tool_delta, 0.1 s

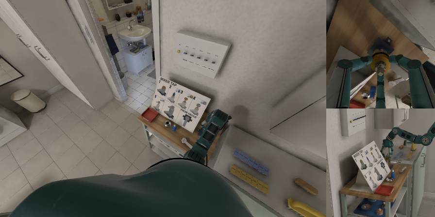R 320 723 378, 0 100 0, -47 0 -88, 44, tips 0 -31 152, 26 15 152, -26 15 152. Base. Camera 1712, 0 80 60, 100 0 0

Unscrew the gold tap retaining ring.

R500500500500500500483t500517493i477487489m520489491 B500500500
